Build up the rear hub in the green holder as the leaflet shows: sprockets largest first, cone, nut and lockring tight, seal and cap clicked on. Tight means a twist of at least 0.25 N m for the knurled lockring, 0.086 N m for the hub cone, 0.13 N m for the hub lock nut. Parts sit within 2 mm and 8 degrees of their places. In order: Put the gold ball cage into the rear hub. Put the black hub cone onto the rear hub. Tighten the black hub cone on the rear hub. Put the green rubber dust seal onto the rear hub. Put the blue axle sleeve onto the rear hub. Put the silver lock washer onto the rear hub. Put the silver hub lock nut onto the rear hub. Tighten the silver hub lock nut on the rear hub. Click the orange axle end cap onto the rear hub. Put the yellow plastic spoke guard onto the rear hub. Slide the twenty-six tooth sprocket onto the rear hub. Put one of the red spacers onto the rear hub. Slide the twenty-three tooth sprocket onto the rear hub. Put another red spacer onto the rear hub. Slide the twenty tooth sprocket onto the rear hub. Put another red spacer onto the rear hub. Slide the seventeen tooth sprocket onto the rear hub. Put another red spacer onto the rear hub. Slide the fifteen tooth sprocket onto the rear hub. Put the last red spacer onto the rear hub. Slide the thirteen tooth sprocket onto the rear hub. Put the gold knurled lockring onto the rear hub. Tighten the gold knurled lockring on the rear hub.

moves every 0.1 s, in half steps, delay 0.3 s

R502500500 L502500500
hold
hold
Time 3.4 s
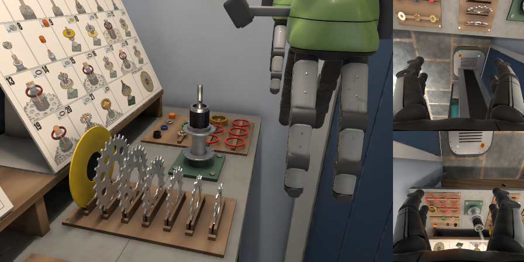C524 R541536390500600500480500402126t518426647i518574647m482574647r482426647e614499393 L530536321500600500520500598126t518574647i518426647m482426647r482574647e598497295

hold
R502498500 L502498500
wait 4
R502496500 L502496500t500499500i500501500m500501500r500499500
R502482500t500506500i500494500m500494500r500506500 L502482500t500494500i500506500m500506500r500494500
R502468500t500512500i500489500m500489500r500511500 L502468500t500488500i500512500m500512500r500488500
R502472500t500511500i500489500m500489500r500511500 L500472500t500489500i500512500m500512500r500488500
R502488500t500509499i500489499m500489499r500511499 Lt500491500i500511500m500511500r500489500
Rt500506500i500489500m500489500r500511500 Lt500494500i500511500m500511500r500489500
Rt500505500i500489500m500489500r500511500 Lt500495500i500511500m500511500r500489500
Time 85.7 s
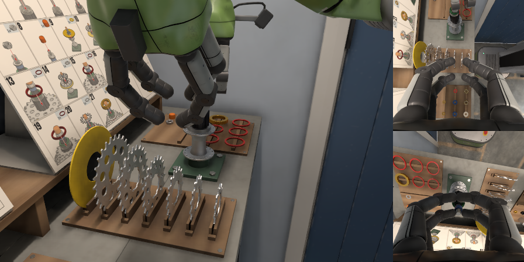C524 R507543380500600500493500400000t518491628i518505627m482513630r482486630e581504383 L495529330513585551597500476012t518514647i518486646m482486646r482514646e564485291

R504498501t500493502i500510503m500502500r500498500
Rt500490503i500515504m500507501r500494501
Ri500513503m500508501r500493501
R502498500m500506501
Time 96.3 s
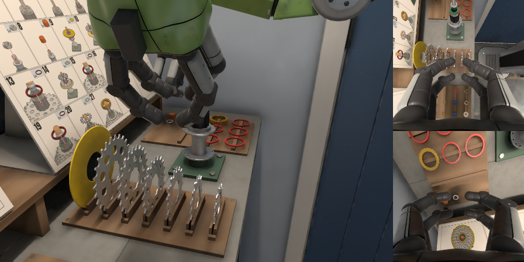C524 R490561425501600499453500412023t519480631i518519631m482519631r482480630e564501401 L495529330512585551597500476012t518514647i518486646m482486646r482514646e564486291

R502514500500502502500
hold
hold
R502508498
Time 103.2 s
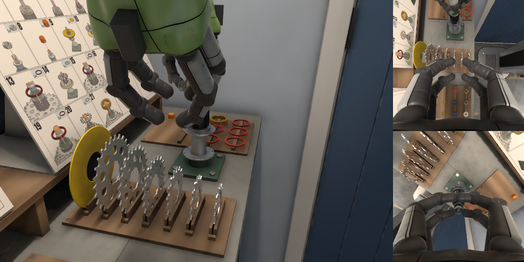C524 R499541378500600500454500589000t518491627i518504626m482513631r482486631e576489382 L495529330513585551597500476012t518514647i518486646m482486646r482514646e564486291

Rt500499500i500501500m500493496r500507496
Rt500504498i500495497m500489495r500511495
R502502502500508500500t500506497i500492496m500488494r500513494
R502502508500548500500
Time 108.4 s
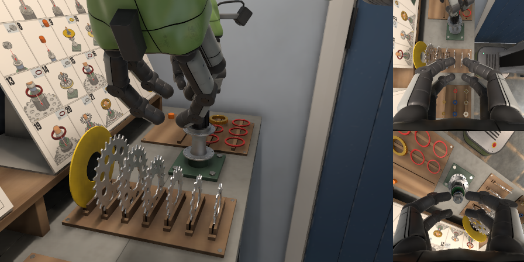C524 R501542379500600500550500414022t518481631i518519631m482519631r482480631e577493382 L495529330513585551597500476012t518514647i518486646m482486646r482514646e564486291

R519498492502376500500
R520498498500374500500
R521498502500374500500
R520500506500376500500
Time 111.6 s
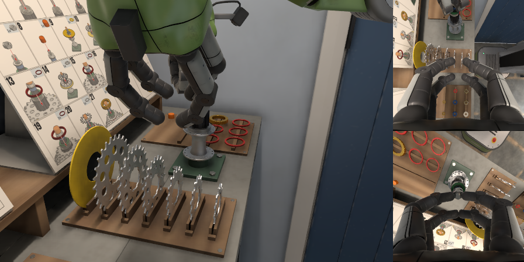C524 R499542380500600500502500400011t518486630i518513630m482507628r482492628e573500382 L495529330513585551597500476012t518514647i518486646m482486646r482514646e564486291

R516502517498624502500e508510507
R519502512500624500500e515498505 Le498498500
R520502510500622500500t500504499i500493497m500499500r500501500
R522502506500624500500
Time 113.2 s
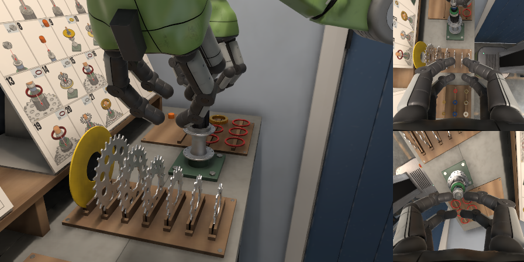C524 R506542384500600500421500561019t518482630i518518630m482512628r482488628e578508384 L495529330513585551597500476012t518514647i518486646m482486646r482514646e564485291

R498498502500470500500r500498501
R493498506500422500500
R487498505500388500500t500501500
R482498502500376500500
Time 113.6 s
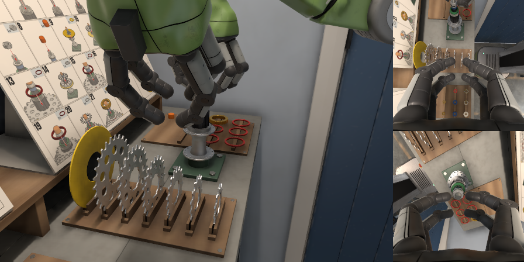C524 R506542384500600500417500555023t518480630i518519631m482518630r482482630e578507384 L496529330513585551597500476012t518514647i518486646m482486646r482514646e564485291

R483498497500374500500
R485498495500374500500
R486498491500374500500
R489498488500374500500
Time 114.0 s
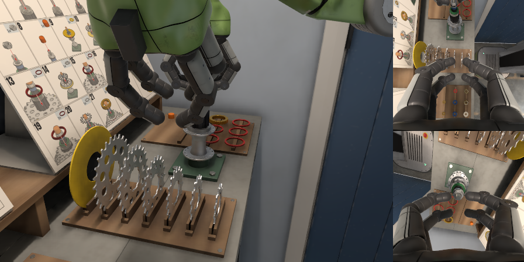C524 R502542384500600500403500476022t518481630i518519631m482519630r482481630e575504384 L495529330513585551597500476012t518514647i518486646m482486646r482514646e564485291

R493498485500374502500
R496498482500374502500
R500498482500376500500
R502498481500376500500
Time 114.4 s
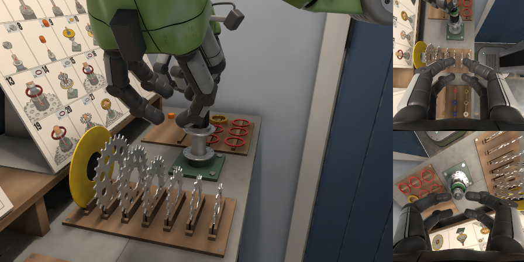C524 R499542382500600500458500409022t518481630i518519630m482519630r482481630e574500383 L495529330513585551597500476012t518514647i518486646m482486646r482514646e564485291

R507498482500376500500
R511500485500374500500
R516500488500376500500
R518498490500374500500
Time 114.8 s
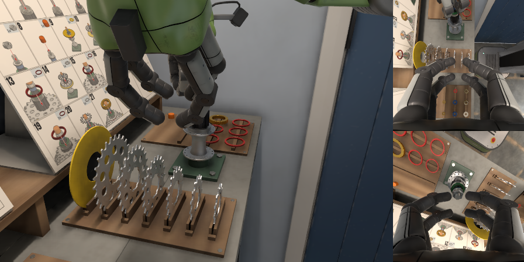C524 R499542378500600500553500415022t518481630i518519630m482519630r482481630e574497382 L495529330513585551597500476012t518514647i518486646m482486646r482514646e564485291

R521498492500374500500
R522498496500374500500
R521500502500376500500
R520498506500374500500
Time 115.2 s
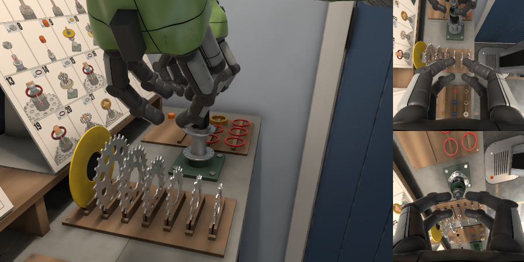C524 R502542376500600500597500477022t518481630i518519630m482519630r482481630e578494381 L495529330513585551597500476012t518514647i518486646m482486646r482514646e564485291

R519498510500374500500
R517498513500374500500
R513500516500374500500t500505500i500495500m500496500r500505500
R510500518500376500500
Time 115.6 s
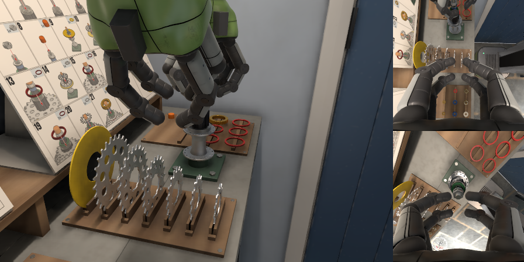C524 R506542377500600500572500569022t518481630i518519630m482519630r482481630e582491382 L495529330513585551597500476012t518514647i518486646m482486646r482514646e564485291

R507500515500406500500i500495500m500496500r500505500
R504498507500454500500t500503500i500495500m500496500r500504500
R502500502500488500500t500499500i500499499m500499500r500501499
Rt500501498i500496497m500496498r500504497
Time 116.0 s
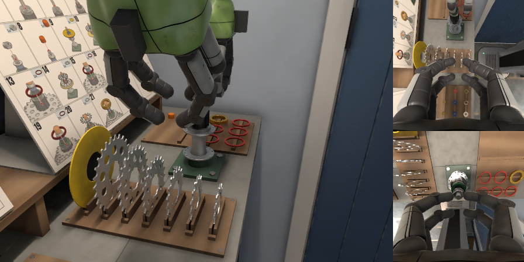C524 R508542380500600500506500600013t518486630i518515631m482515630r482486630e585488383 L495529330513585551597500476012t518514647i518486646m482486646r482514646e564485291

Rr500503498
R501500496500532500500t500503499i500494498m500496498r500504498e498490498 Le498502500
R500498488500578500500i500495499r500503500
R496498482500612500500
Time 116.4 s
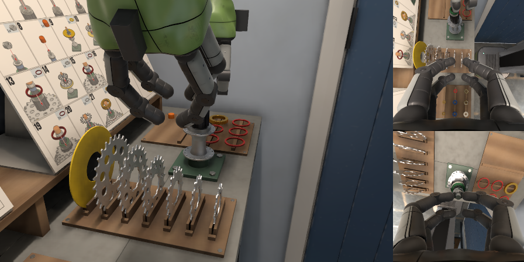C524 R508542380500600500506500600012t518486629i518514629m482511629r482489628e585488383 L495529330513585551597500476012t518514647i518486646m482486646r482514646e564485291

R492500483500622500500t500504498i500493497m500497499r500503499
R489500486500624500500t500505498i500492497m500496499r500504499
R485500489500626500500t500506498i500491496m500496499r500504498
R484500493498624500500t500506497i500490495m500496498r500504498
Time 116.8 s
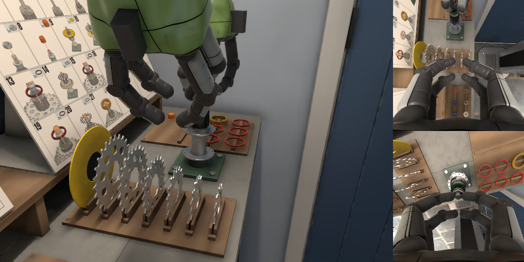C524 R507542377500600500566500575012t518486630i518514630m482509628r482492628e583489382 L496529330513585551597500476012t518514647i518486646m482486646r482514646e564485291

R483502497498624500500t500506497i500489495m500496498
R484502501500624500500m500497499
R485502505500624500500t500505498i500491496m500499500r500501500
R486502509500624500500t500504498i500492497m500500501r500500501
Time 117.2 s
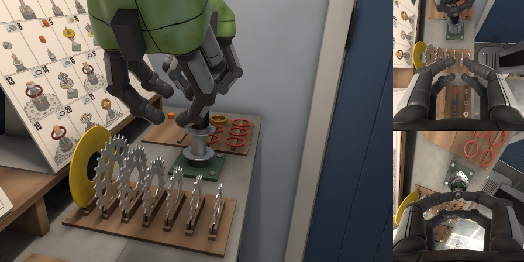C524 R503542376500600500600500498011t518487630i518514631m482507627r482494627e579492381 L495529330513585551597500476012t518514647i518486646m482486646r482514646e564485291

R488502513500624500500t500503499i500494498m500501501r500499501
R493502516500624502500m500502501r500498501
R495502517500624502500t500502499i500496498
R500502518500624500500m500502500r500498500
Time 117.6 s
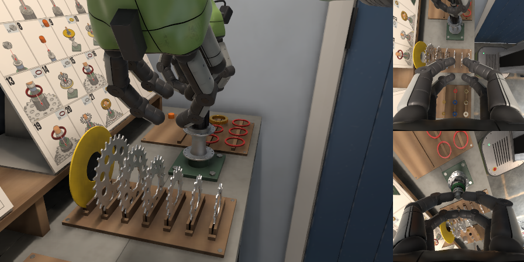C524 R500542377500600500562500422011t518486630i518514631m482507628r482493628e575495382 L496529330513585551597500476012t518514647i518486646m482486646r482514646e564485291

R504502520498626500500i500497499m500502501r500498501
R508502519498624500500i500496498m500501500r500499500
R512502518500624500500t500504498i500495497m500498499r500502499
R515502515500624500500t500505498i500493497m500497498r500503498
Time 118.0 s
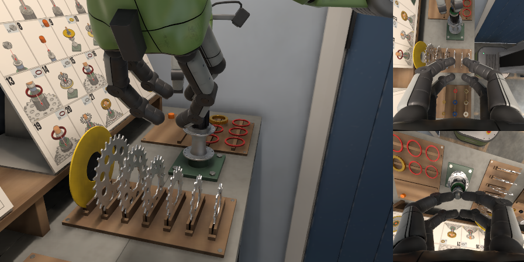C524 R499542381500600500479500402011t518486630i518513631m482510629r482491629e573499383 L495529330513585551597500476012t518514647i518486646m482486646r482514646e564485291

R519502512500626500500r500503498
R520502508500624500500m500498499
R521502504500624500500
R522502499500624500500r500501500
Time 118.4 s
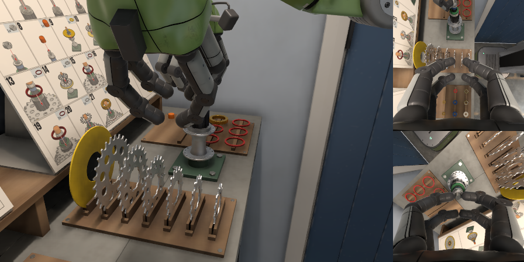C524 R501542384500600500407500463011t518486630i518513631m482508628r482493628e575503384 L496529330513585551597500476012t518514647i518486646m482486646r482514646e564485291

R522502496500624500500t500504498i500493497
R517502494500598500500t500502499i500497499m500499500
R511502496502556498500t500499500i500499500m500501500r500500499
R506502499502522498500i500501500r500499500
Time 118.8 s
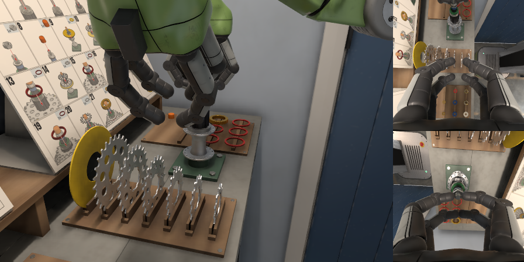C524 R505542384499600500407500538011t518486630i518513631m482507628r482493628e577507384 L496529330513585551597500476012t518514647i518486646m482486646r482514646e564485291

R504502499t500498500i500502500m500502500r500498500
Rt500497500i500503500m500503500r500497500e511480502
R504500499500500500500t500496500i500504500m500504500r500496500
Rt500496500i500506500m500508501r500491501
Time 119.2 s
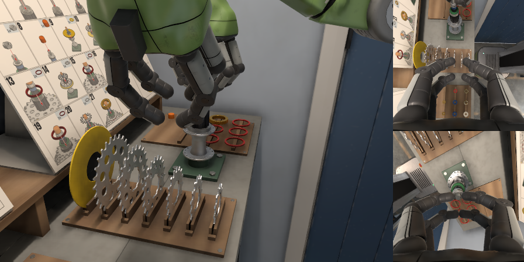C524 R506542384500600500420500561014t518485630i518515631m482509628r482492628e578508384 L495529330513585551597500476012t518514647i518486646m482486646r482514646e564485291

Rt500498500i500503500m500507502r500492502
R502498502m500506502r500493502
Rr500496502
R498498502500468500500m500502501
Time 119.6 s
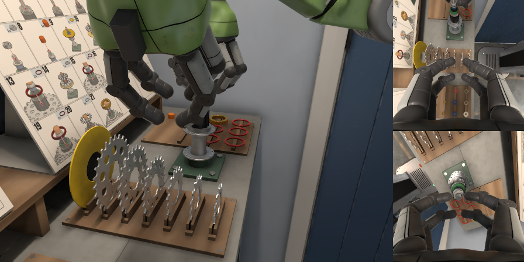C524 R506542383500600500421500561023t518481630i518519631m482516629r482484629e578508384 L495529330513585551597500476012t518514647i518486646m482486646r482514646e564485291

R491498506500420500500
R485498507500386500500
R482498504500376500500
R484498499500376502500
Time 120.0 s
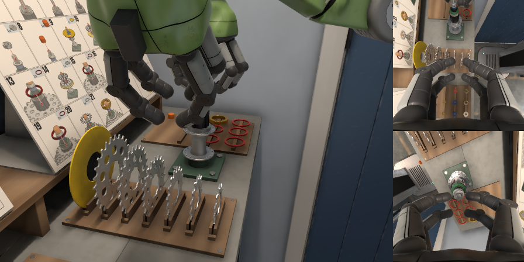C524 R505542384500600500408500539023t518481630i518519631m482518630r482482630e577507384 L495529330513585551597500476012t518514647i518486646m482486646r482514646e564485291

R484498493500374502500
R486498491500374500500
R489498486500374500500
R492498483500374500500
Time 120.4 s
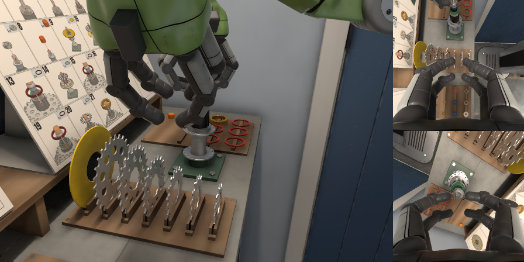C524 R501542384500600500411500454023t518481630i518519631m482518630r482481630e575503384 L495529330513585551597500476012t518514647i518486646m482486646r482514646e564485291

R496498482500374500500
R499498484500376500500
R505498483500374502500
R508498482500374502500
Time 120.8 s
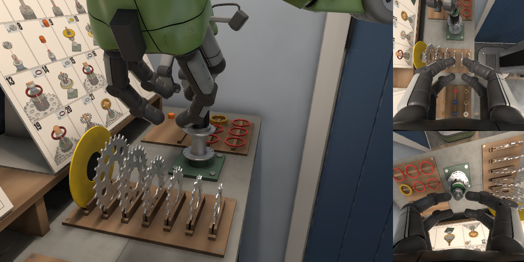C524 R499542381500600500480500402023t518481630i518519631m482518630r482481630e573499383 L495529330513585551597500476012t518514647i518486646m482486646r482514646e564485291

R513498483500374500500
R516500487500374500500
R518500490500376500500
R519498494500374500500
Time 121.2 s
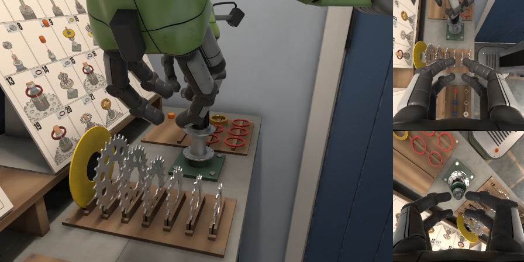C524 R500542377500600500564500423023t518481630i518519631m482518630r482481630e575497382 L495529330513585551597500476012t518514647i518486646m482486646r482514646e564485291

R520498498500374500500
R521498502500374500500
R522500506500374500500
R519500510500374500500
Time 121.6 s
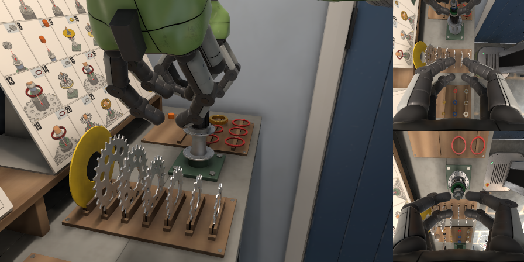C524 R503542376500600500600500501023t518481630i518519631m482518630r482481630e579494381 L495529330513585551597500476012t518514647i518486646m482486646r482514646e564485291

R515498513500376500500t500501500
R513498516500374500500t500506500i500495500m500495500r500505500
R510500518500374502500
R507500515500404502500i500495500r500505500
